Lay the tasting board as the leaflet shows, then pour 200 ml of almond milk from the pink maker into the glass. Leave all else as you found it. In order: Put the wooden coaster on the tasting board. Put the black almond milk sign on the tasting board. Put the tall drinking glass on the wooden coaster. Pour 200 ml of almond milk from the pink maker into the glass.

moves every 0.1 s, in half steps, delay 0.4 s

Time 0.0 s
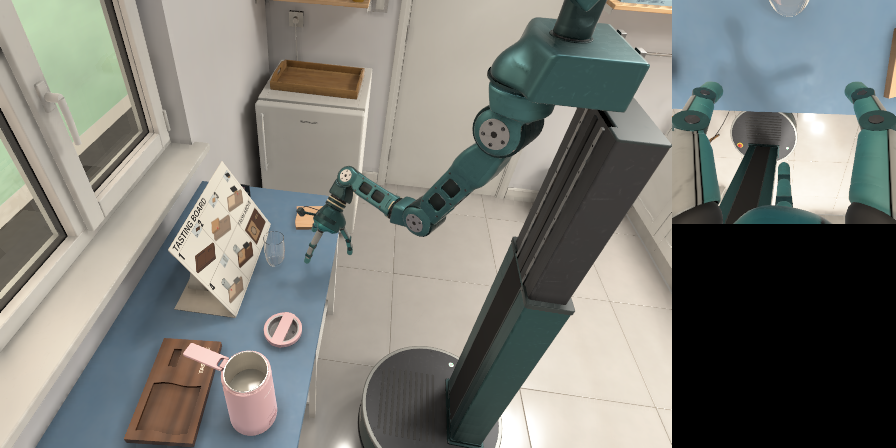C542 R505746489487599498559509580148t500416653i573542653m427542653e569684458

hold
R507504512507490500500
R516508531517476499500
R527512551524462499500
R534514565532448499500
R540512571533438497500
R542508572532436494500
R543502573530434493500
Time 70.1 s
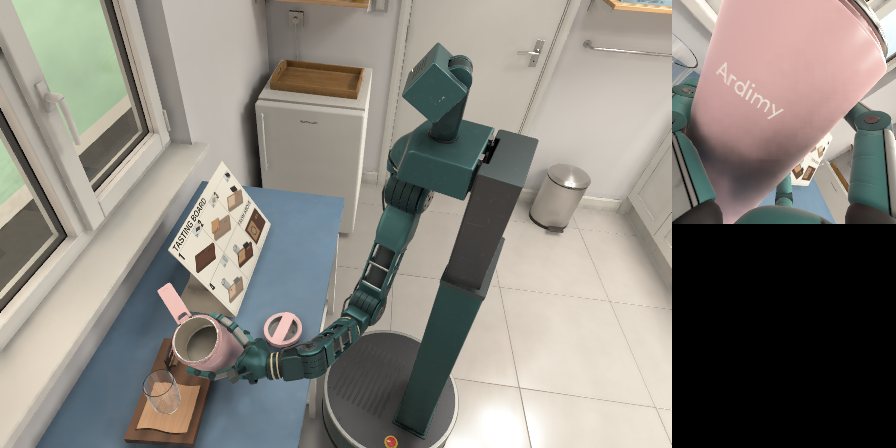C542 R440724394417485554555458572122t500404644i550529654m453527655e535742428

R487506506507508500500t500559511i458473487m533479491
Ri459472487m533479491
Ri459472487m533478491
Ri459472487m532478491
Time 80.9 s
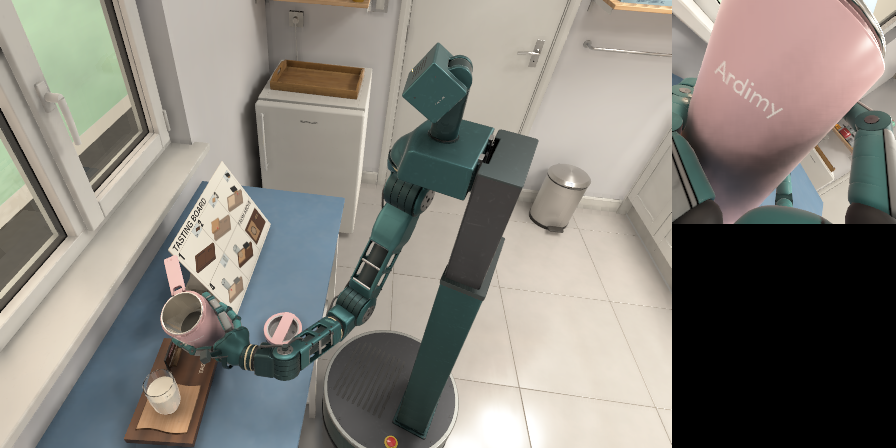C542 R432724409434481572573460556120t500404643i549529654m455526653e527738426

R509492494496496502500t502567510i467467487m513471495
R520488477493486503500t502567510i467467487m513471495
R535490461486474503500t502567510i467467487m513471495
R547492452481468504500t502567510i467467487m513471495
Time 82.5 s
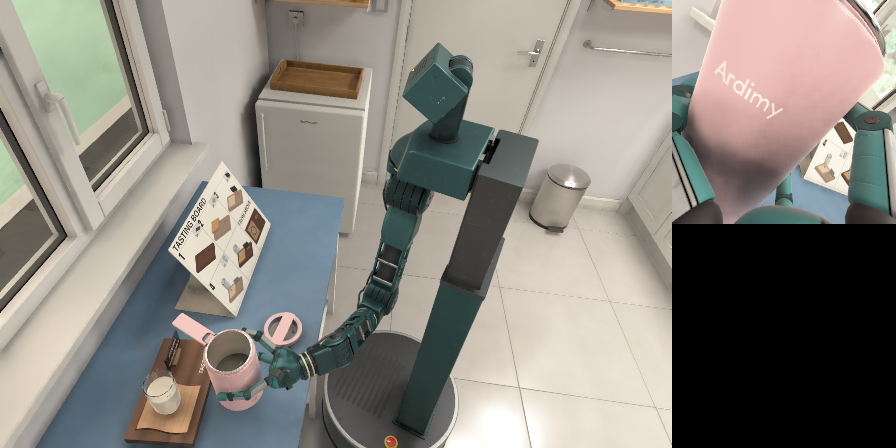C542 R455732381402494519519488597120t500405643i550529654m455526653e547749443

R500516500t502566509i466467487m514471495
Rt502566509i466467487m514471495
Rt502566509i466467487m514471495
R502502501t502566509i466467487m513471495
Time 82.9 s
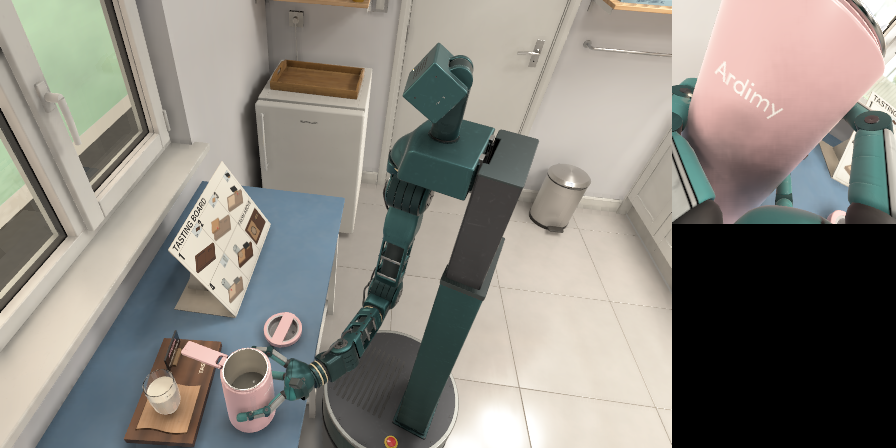C542 R460742375400494503504495600120t500405643i550529654m455526653e551750449

R502502501500500500500t502566509i466467487m513471495
Rt502566509i466467487m513471495
Rt502529512i501497501m489506501
Rt500491496i514508499m487508500
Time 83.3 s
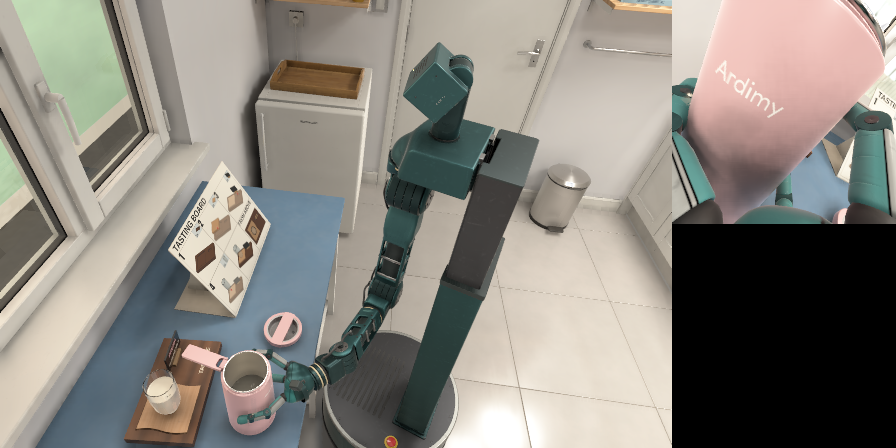C542 R460744375400495503503496600120t500405643i550529654m455526653e551750449

Ri522512495m479512497
Rt500489493i522512494m478512494
R502504501499500502500t500489492i521512492m479512493
Rt500488492i514508494m486508495
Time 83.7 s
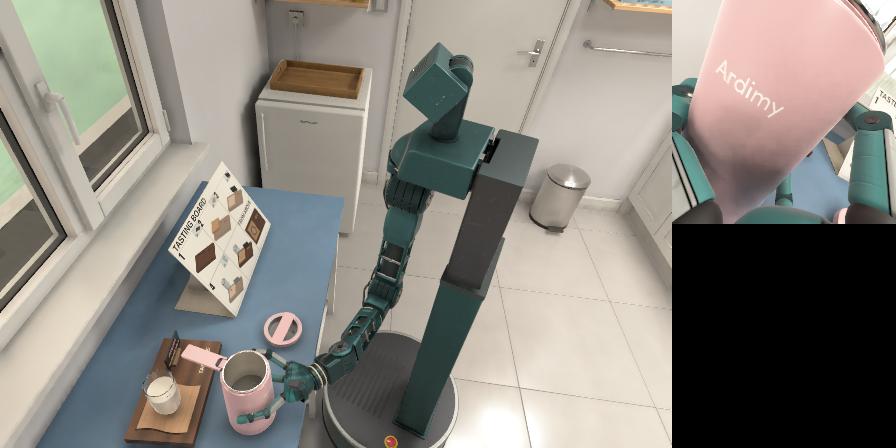C542 R460745375400495503503496600121t500404643i550529654m454527653e551750449

Rt500494496i509505497m491505498
Rt500501502i505503499m494503499
Rt500505505i504502499m495503499
Rt500505505i505503498m494504498
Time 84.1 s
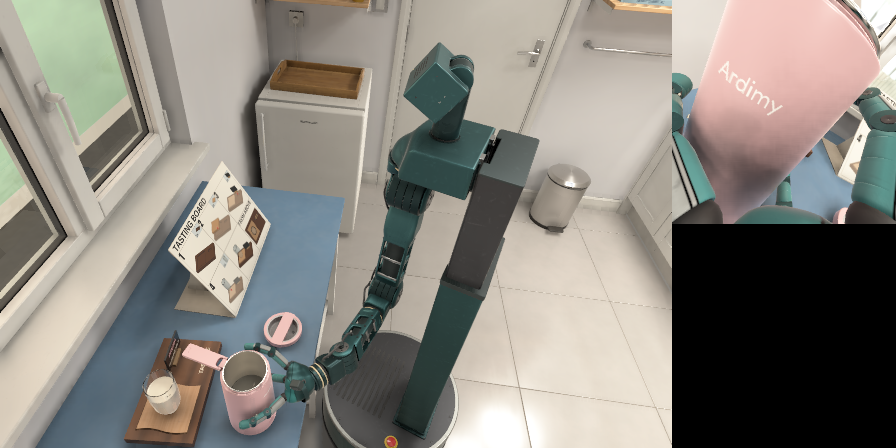C542 R460745375400494503503497600148t500392637i574542649m429541649e551750449

Rt500504503i505503498m493504497
hold
Rt500503501
Rt500503501
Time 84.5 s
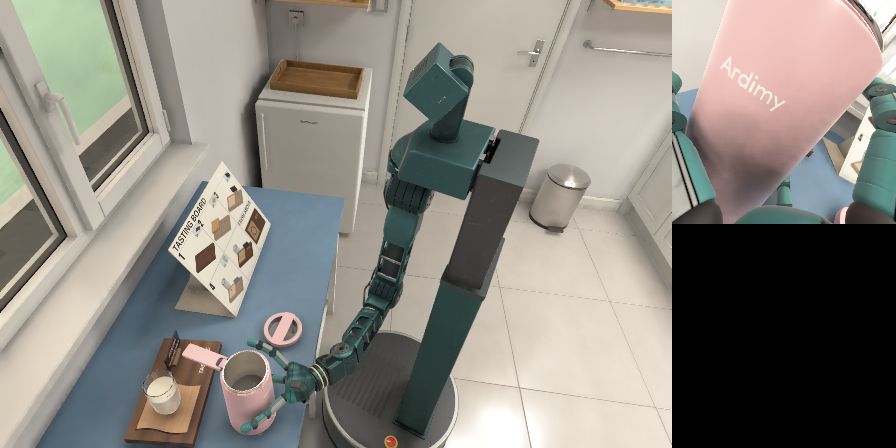C542 R460745375400494503503497600148t500388635i583548645m420546647e551750449

hold
R497502501t500499500
R496504500
Rt500497499
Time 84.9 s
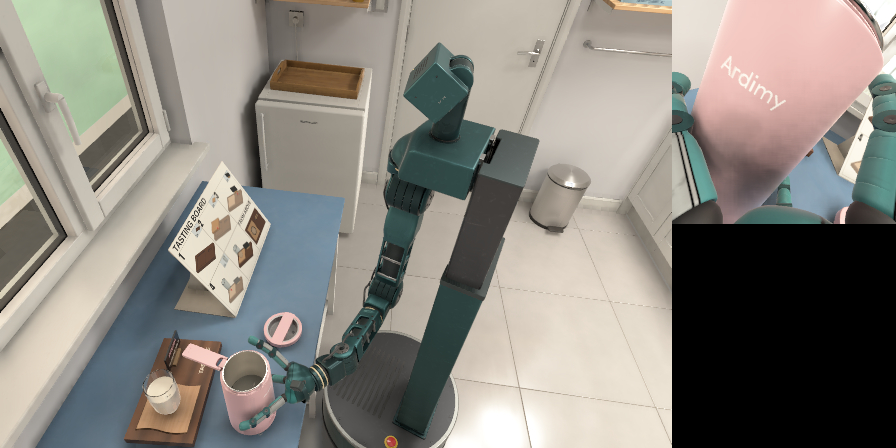C542 R461745375400494503503497600148t500392639i589551643m412551644e551750449

hold
R498500503t500499499
Rt500498498
R508500503501502498500
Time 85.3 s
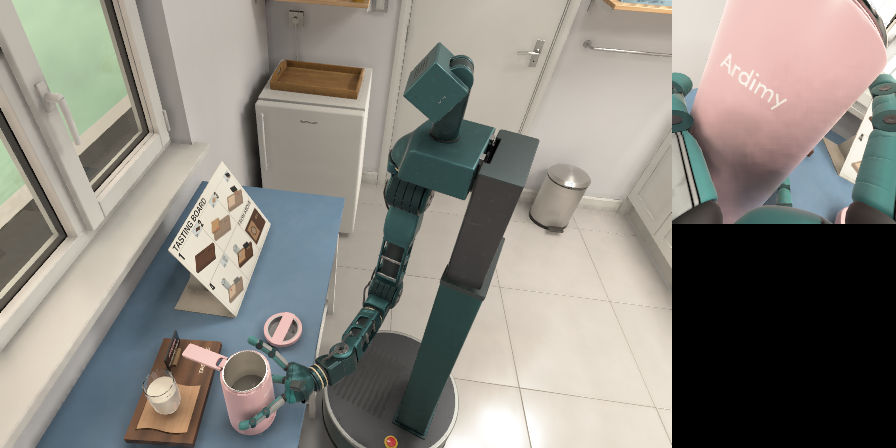C542 R460745375400494503503497600148t500393639i589551643m412551644e551750449

R529498502504502498500t500500499
R552494500504500498500t500501501
R572486499
R582476498
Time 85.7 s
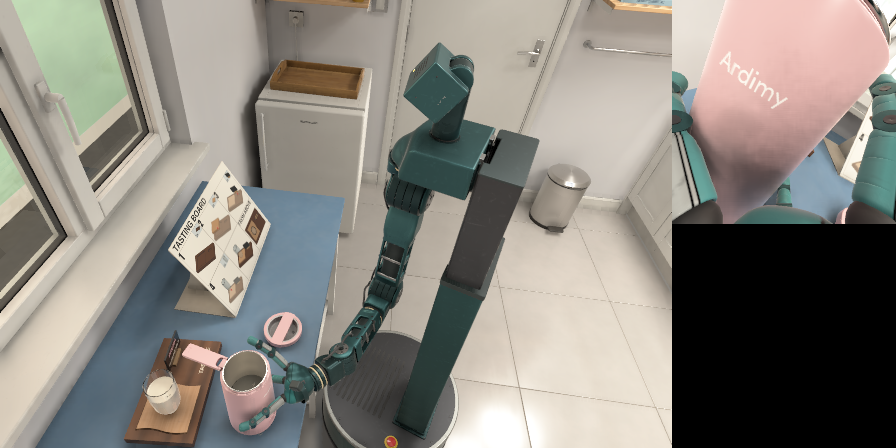C542 R460745375400494503503497600148t500390637i589551643m412551644e551750449

R580464497
R571452496
R559438497
R544432498
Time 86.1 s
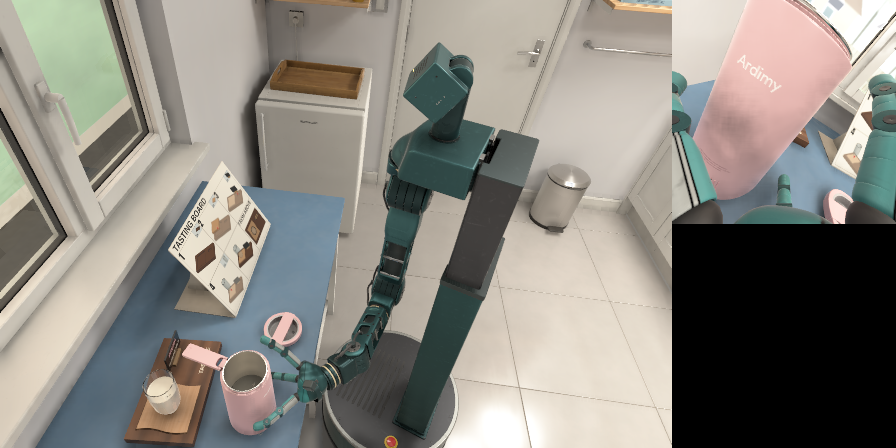C542 R470744376400496503504495600148t500391637i589551643m412551644e554750452

R527438498
R516454498
R506476499
R500492500
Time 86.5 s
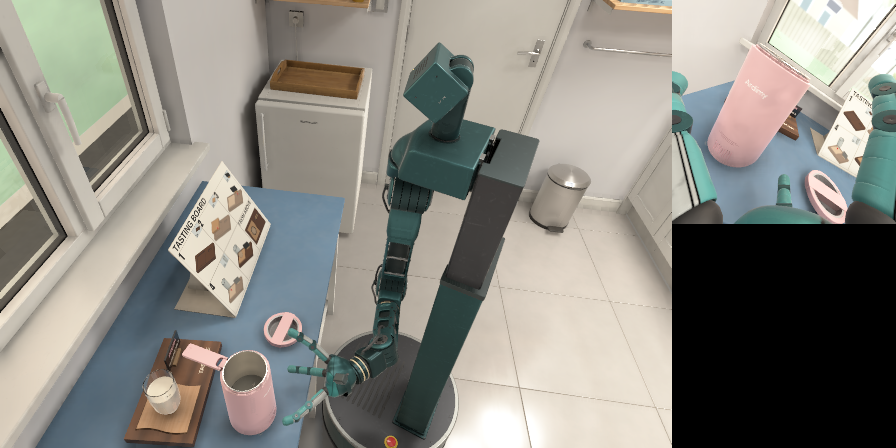C542 R486734375400496503503495600148t500391637i589551643m412551644e556751454

hold
hold
hold
hold
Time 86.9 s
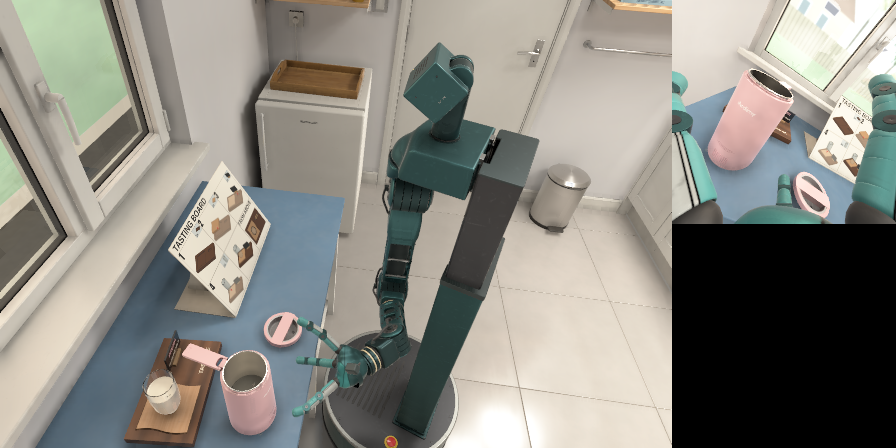C542 R490724375400496503504495600148t500391637i589551643m412551644e556750451

hold
hold
hold
hold
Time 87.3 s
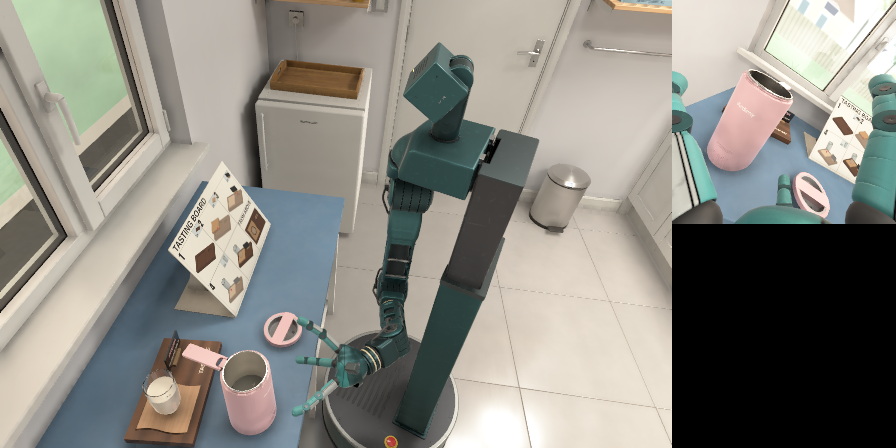C542 R490724375400496503504495600148t500391637i589551643m412551644e556750451

hold
hold
hold
hold
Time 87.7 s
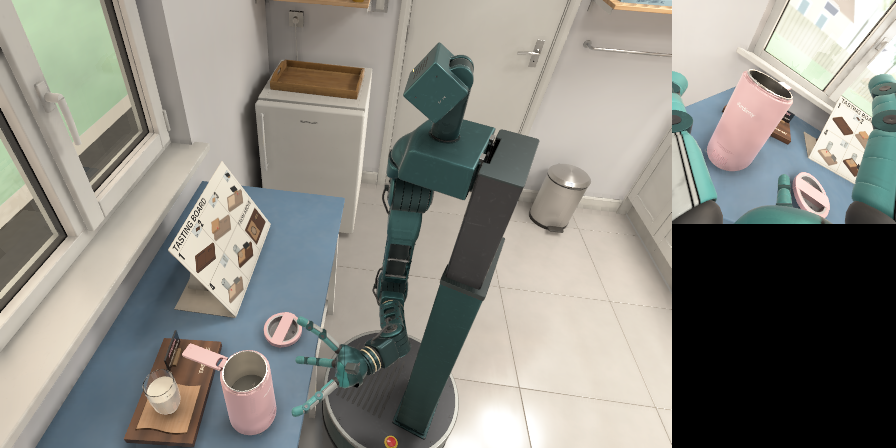C542 R490724375400496503504495600148t500391637i589551643m412551644e556750451

hold
hold
hold
hold
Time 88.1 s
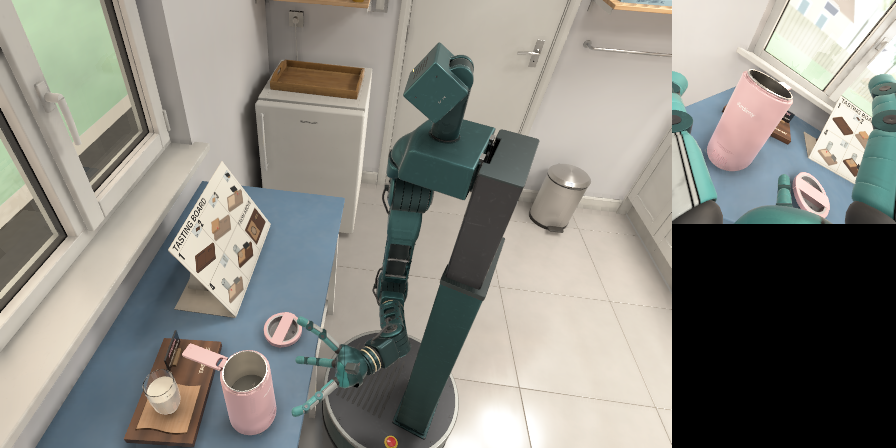C542 R490724375400496503504495600148t500391637i589551643m412551644e556750451

hold
hold
hold
hold
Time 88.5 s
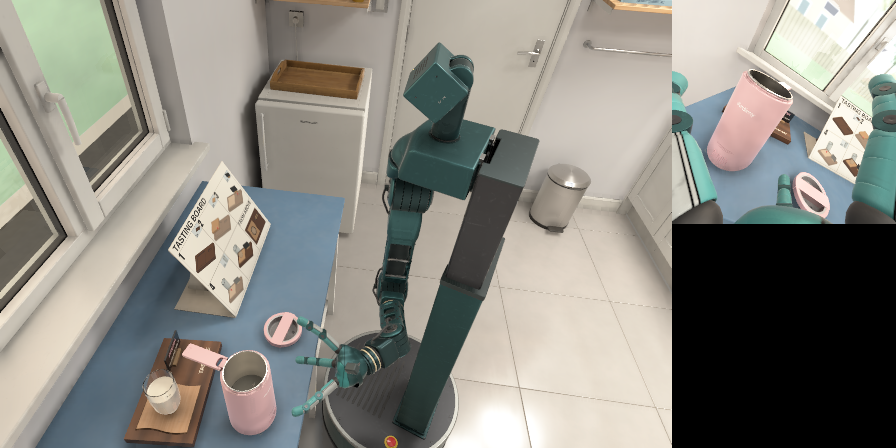C542 R490724375400496503504495600148t500391637i589551643m412551644e556750451

done
